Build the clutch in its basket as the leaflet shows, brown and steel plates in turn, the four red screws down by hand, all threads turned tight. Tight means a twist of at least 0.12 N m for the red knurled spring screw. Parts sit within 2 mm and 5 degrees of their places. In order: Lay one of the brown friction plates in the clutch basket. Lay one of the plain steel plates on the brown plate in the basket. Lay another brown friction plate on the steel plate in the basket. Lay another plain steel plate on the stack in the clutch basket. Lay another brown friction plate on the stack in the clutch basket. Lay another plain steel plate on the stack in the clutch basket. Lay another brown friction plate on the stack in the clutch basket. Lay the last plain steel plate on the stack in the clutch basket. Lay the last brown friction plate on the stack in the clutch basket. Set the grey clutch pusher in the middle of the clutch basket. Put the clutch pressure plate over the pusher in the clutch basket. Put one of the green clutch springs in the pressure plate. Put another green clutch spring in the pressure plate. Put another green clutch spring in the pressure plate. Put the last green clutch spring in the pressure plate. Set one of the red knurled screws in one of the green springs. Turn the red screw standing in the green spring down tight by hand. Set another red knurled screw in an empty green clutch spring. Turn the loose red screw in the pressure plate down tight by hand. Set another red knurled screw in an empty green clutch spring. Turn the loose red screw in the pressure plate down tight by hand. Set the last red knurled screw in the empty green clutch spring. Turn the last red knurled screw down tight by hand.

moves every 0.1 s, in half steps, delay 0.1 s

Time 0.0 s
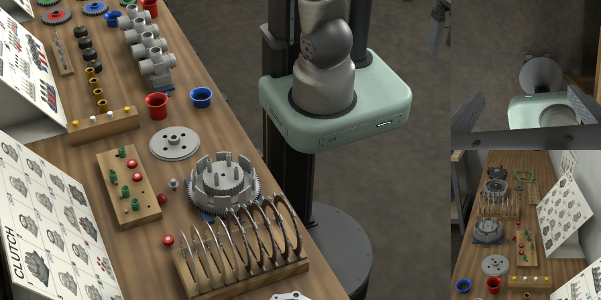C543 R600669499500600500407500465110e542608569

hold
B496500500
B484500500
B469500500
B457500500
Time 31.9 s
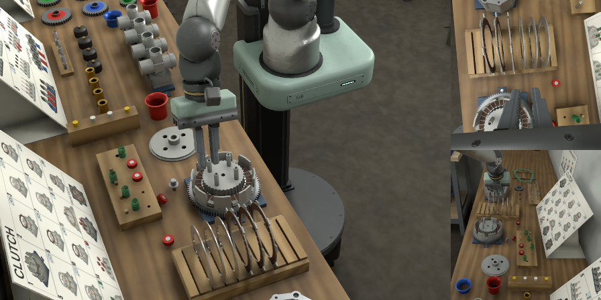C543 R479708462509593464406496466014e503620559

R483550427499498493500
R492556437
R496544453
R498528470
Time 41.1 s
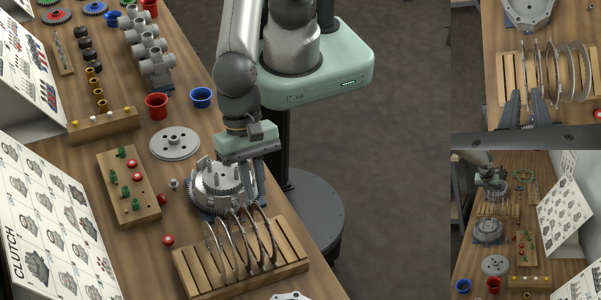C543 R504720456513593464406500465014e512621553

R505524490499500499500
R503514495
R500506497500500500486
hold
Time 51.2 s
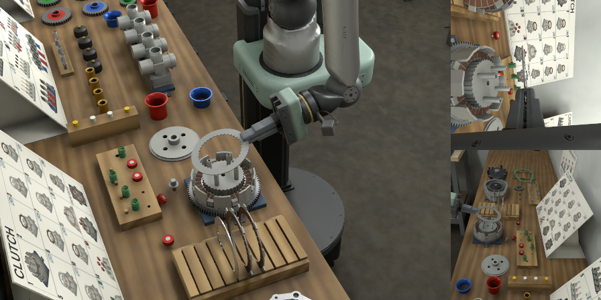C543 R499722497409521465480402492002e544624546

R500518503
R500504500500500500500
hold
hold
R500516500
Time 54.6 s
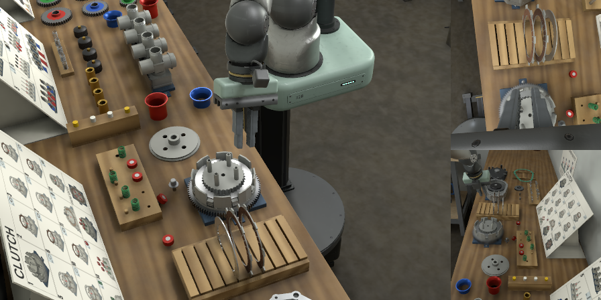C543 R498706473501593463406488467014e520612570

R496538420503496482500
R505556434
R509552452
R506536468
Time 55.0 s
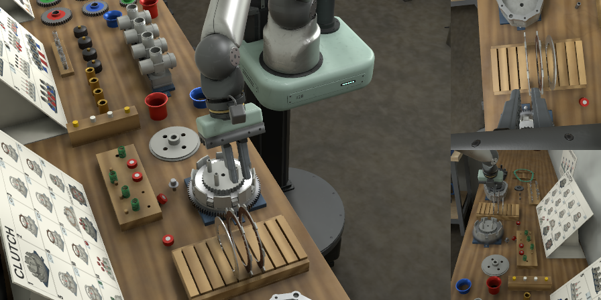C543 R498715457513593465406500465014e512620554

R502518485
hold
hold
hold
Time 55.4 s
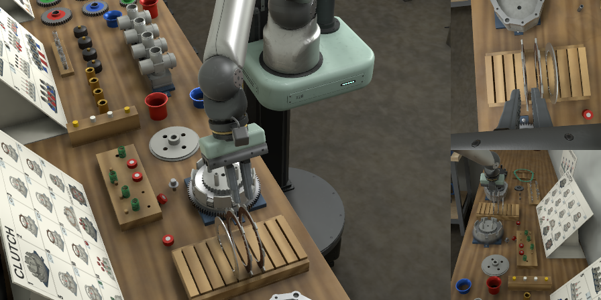C543 R498718454513593464406500465014e512621552

R503512495499500499500
R505524490
R503530489
R505526490
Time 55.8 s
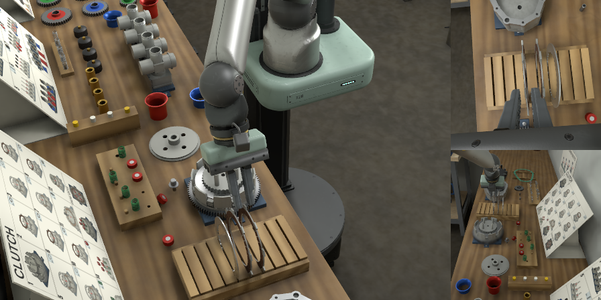C543 R499723452514592464406500465014e511623549

R503514495
R501504499500500500486
R500500500
hold
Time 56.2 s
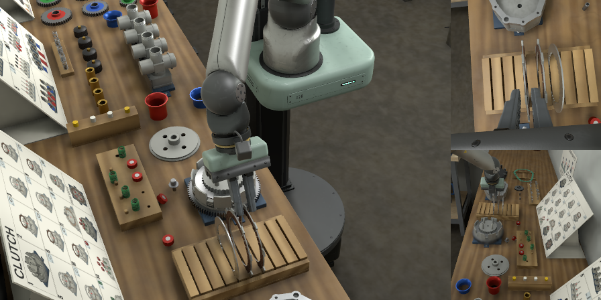C543 R499725452514592464406500465002e511624548

hold
R500496500
R500480500
R498460504
R492440521
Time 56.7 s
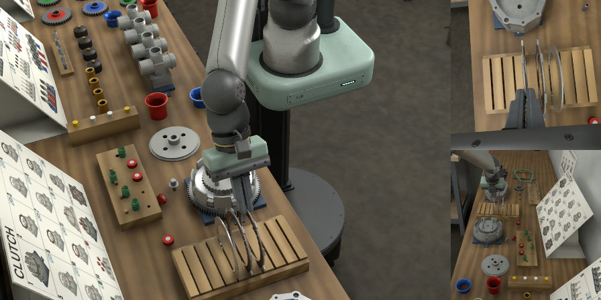C543 R499722452514592464406500465002e512623550

R483426542
R476424567500500503500
R474432585499502508500
R484454587497506527500
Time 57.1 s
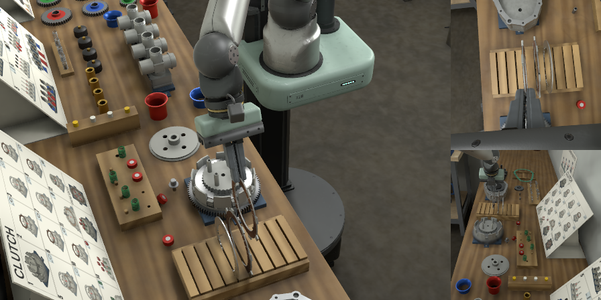C543 R494704466510592463406497466002e516614566

R498478579496508547500
R509496559497510551500
R510508539496510547500
R512514529494508545500
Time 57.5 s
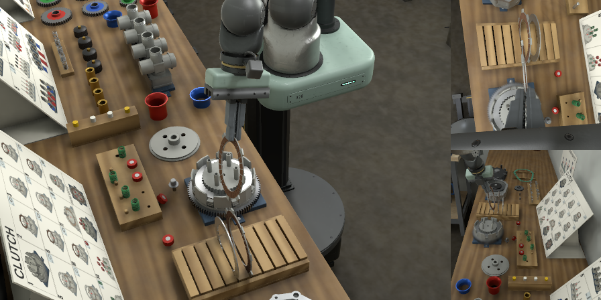C543 R495702479479590461410467472002e528609581

R515516529494506545500
R514518528496508544500
R511522528494510545500
R511526533493510552500e528508462
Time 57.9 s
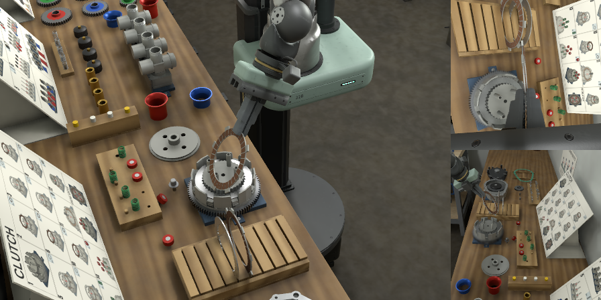C543 R498706485449576461425438479002e532608581

R511530536492512560500e538516434
R509532535490512565500
R505538533491512562500
R504544529493510549500
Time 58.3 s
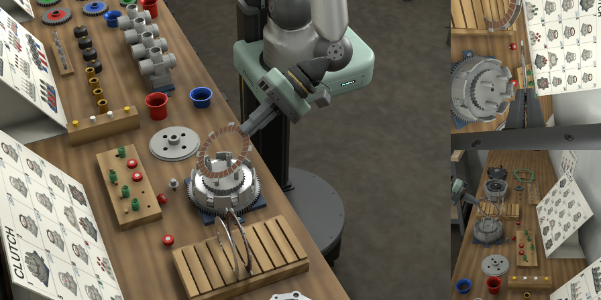C543 R500713493417542463459410488002e542615562

R503548521495506537500
R499542511496504520500
R498532504500502506500
R499516501
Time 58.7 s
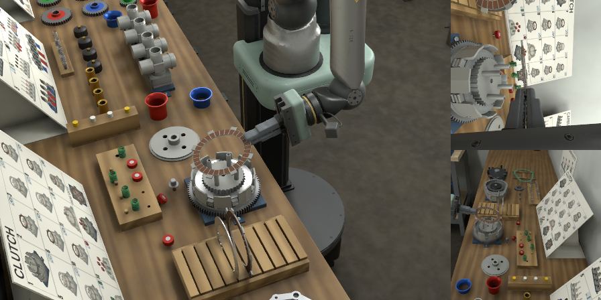C543 R500723497409521465480402493002e549625545

R500504500500500500500
R500500500
hold
R500504500
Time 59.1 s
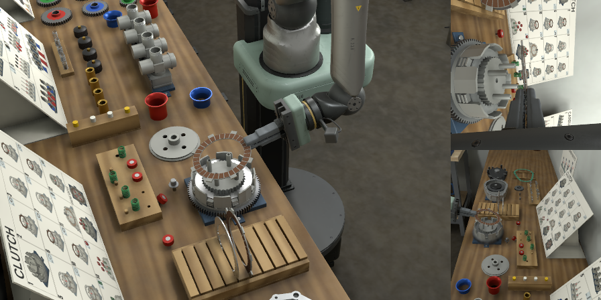C543 R500724497409521465480402493002e550625545

R500518500
R500530500
R500534500
R500532500
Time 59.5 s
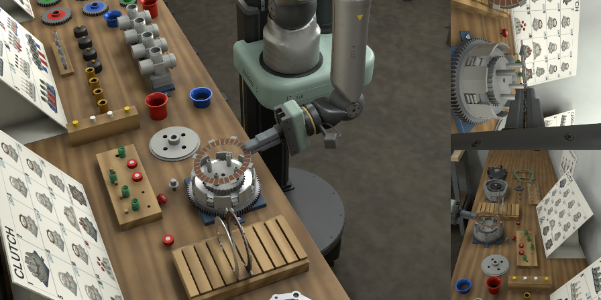C543 R500729497409521465481402493002e551629540

R500530500
R500526500
R500522500
R500518500500500500510
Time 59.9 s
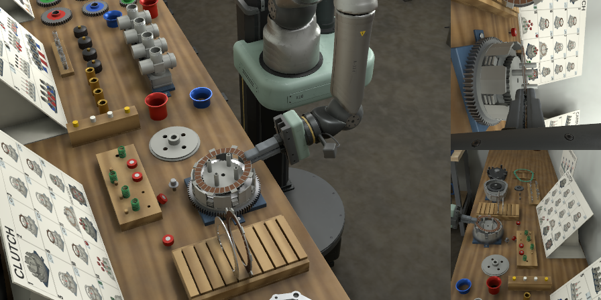C543 R500735497409521465481402493002e553634535

R500510500500500500507
hold
hold
R505498503
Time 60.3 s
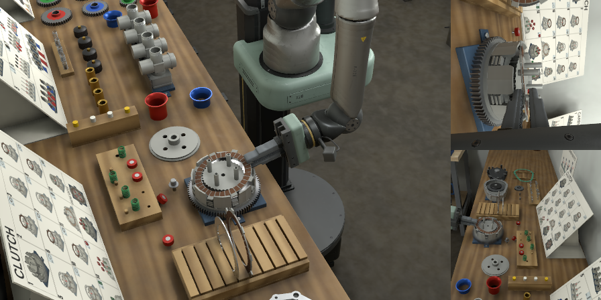C543 R500737497409521465481402493008e554635534

R519494510
R531486510502500496500
R529472506503496482500
R520456501504494465500
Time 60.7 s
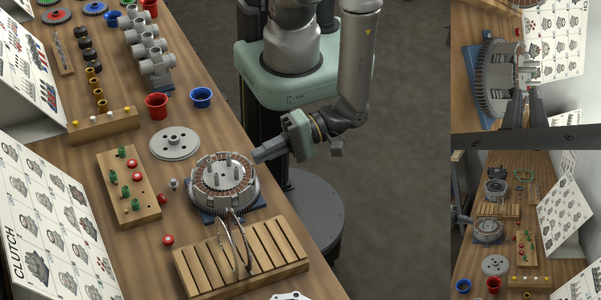C543 R506733499411527464474404492008e553629541

R510444494506492452500
R505440488509490444506
R490444471509488438500
R476454449508488437500
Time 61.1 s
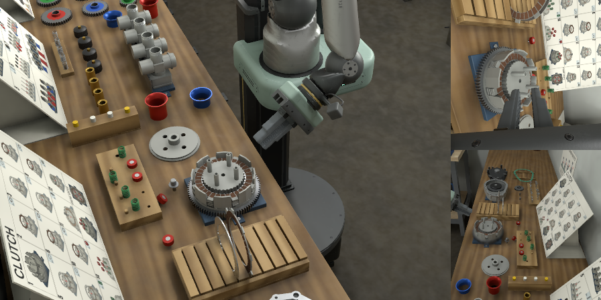C543 R506721495432563461438423483014e537611571

R468468440506490447500
R467480441504490456500
R466486444505490461500e465502488
R464486444504492462500e456506478
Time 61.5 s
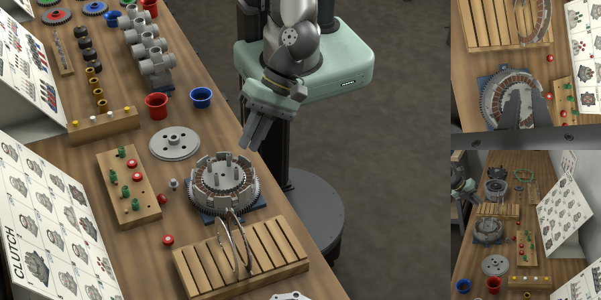C543 R498714481466585461415454475014e529610576

R463488447505492463500e449512470
R466490447505492463500
R468492446504492462500
R471500437502492463500
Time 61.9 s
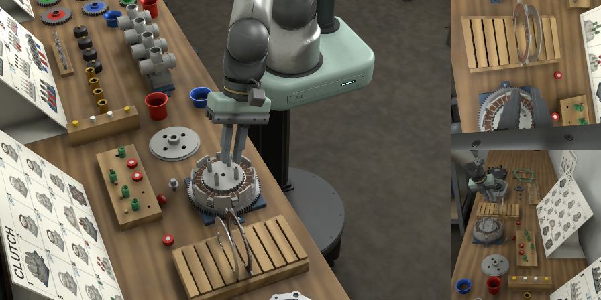C543 R491712470490592462407477470014e516613568

R475512426504492465500
R483528424503494473500
R494540430501496483500
R502536448499498490500
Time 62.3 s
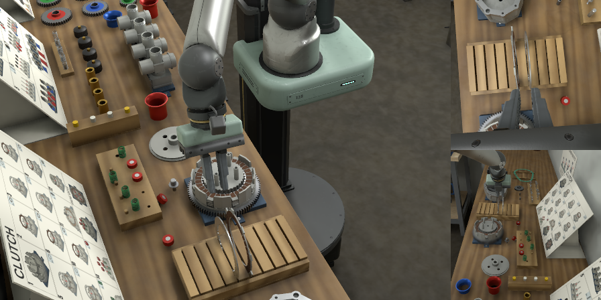C543 R487718454510593464406497465014e502624554

R501526465500500494500
R500512482500500497500
R502506493
hold
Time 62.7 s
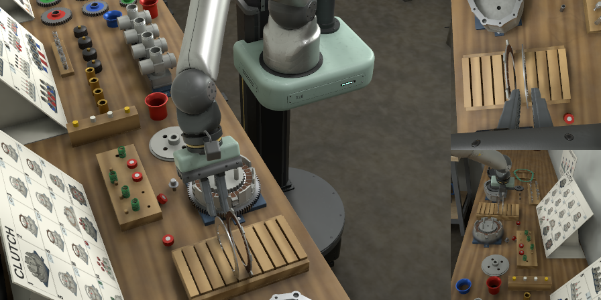C543 R487721449513592464406500465014e499628549

R501500501
hold
R500508497
R503520492
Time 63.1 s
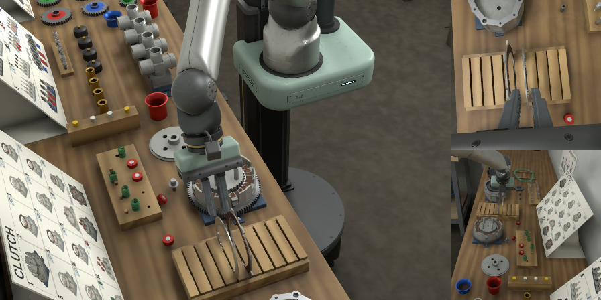C543 R487722449513592464406500465014e499628549

R505526490
R503524492
R500516494
R500506497500500500486
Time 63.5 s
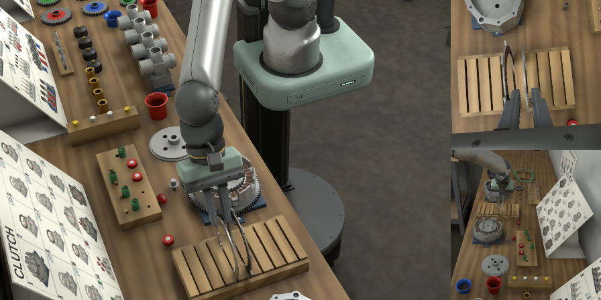C543 R488727447513592464406500465014e498630546

hold
hold
R500500500
R500498500
R500484500
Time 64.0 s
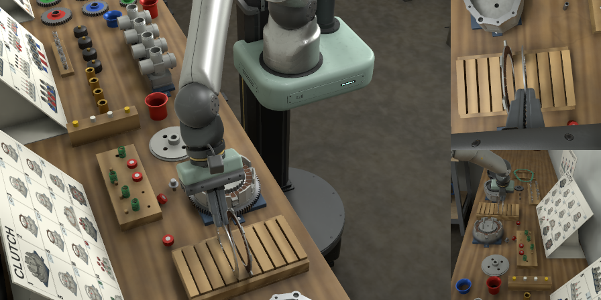C543 R488727447513593464406500465002e498630546

R499464501
R495442518
R486426539
R476422564499500501500
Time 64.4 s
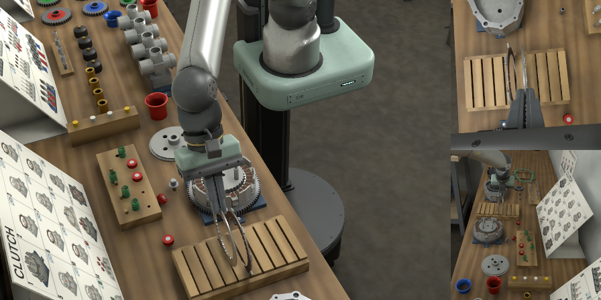C543 R486715451513592464406500465002e500625552

R474430582500500506500
R488448589497504524500
R508470587494508545500
R521492569494510551500
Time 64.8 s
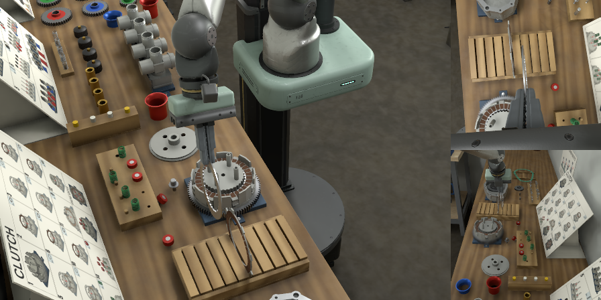C543 R484703472490592461408477469002e514613571

R521506545496510547500
R522512534496508544500
R525512531495508542500
R525514531495508542500
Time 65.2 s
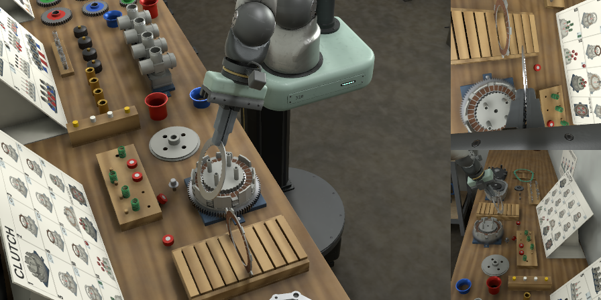C543 R489705479461583460417450476002e526609578

R522518531495508542500
R523522535494510551500e530504479
R524526543494512559500e534512451
R529528541489512563500
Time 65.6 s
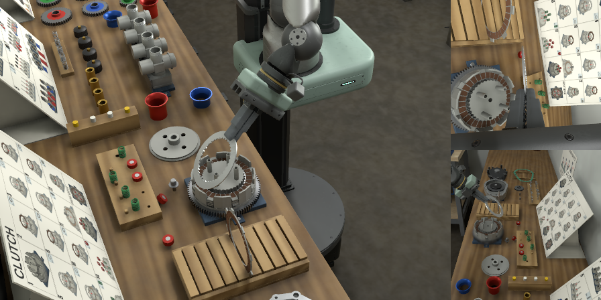C543 R495711489426555461446417485002e533610574

R523530541489512563500
R521538535492510555500
R515546529494508545500
R506544519495506528500
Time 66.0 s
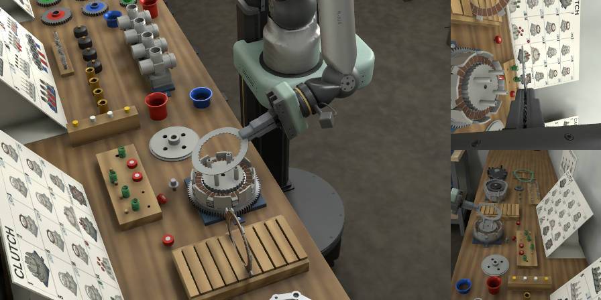C543 R499720496409521464481402493002e543621549

R501536507
R500522503500502503500
hold
hold
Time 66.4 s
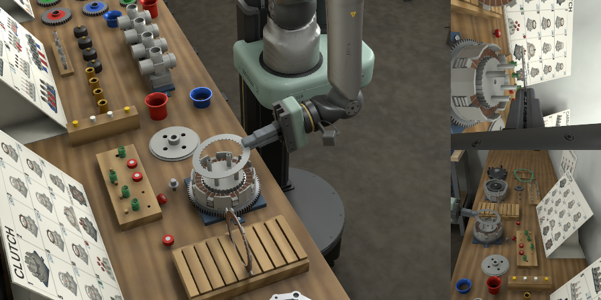C543 R499724497408518465483402494002e546627542

hold
R499514501
R499530501
R499534499
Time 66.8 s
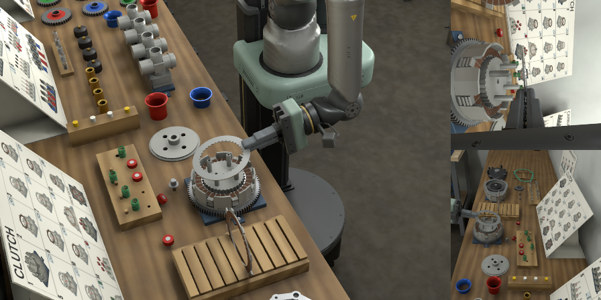C543 R499728497408518466483402494002e547629539

R500532500500498500500
R500528500
R500524500
R500522500
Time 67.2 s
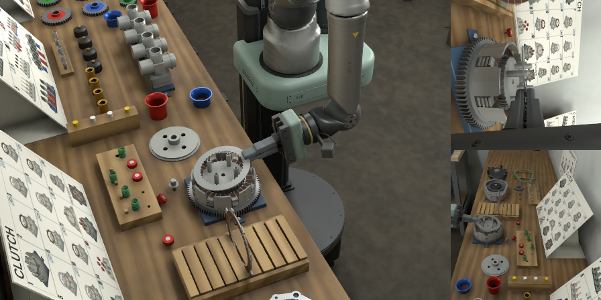C543 R499734497408518465483402493002e548634533

R501520501500500500510
R500510500500500500508
R500502500
hold
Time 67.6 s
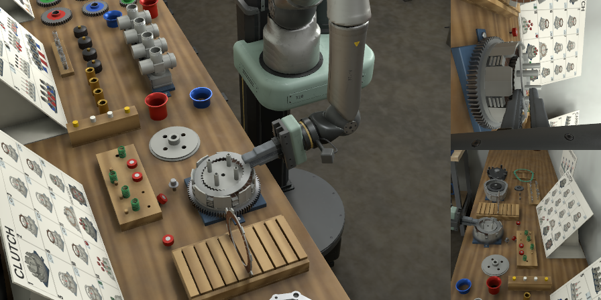C543 R499737497408518465483402493009e549637531

R504500502
R519496507
R532488512500500494500
R529474509503496476500
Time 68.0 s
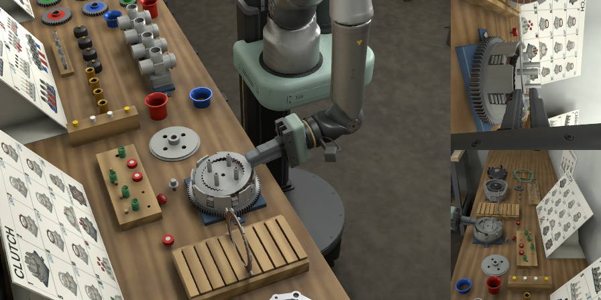C543 R503735498409520465481402493009e550635534

R518458503506492455500
R509448498508490442500
R506446495509488438500
R503448495508488440500
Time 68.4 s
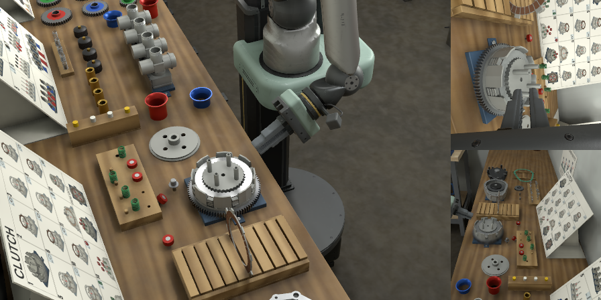C543 R506724498431560461441421484009e537613564

R503452492506490444500
R501456486507490448505
R495462473506490455500
R485470459505492463500
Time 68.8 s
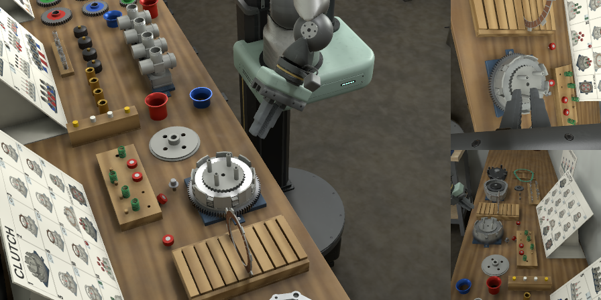C543 R505715495457581460419446477014e532608586

R480476453505492466500
R479478455505492466500
R473476446505492466500
R467478433505492463500e458512444
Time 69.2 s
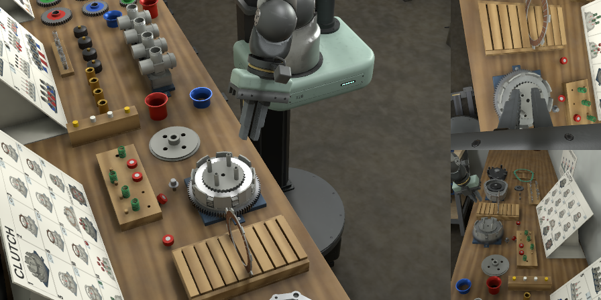C543 R500709484482590461409469471014e528609581

R465478424504492459500
R467488417504492462500
R477506411505492466500
R487534416503494479500
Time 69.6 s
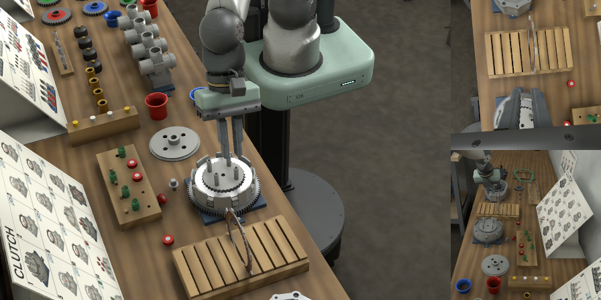C543 R493707465510593464406497465014e514615564

R496556429499498493500
R506552447499500499500
R505538463
R503522482
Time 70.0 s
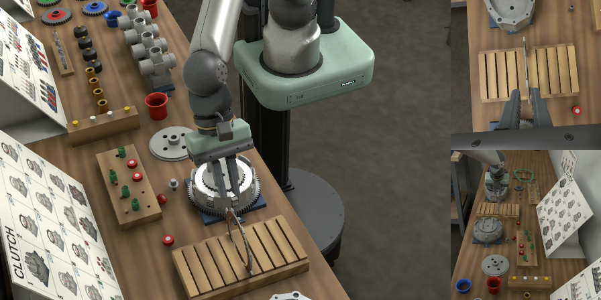C543 R492717453514592465407501464014e508623551

hold
hold
hold
hold
R503512495
